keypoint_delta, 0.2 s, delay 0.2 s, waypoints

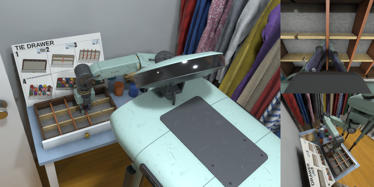R -146 1030 844, 0 100 0, -90 0 -45, 5. Base. Camera 1056, 9 72 69, 99 -12 0

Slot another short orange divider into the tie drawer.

R499500500512500505492500495 B500500500
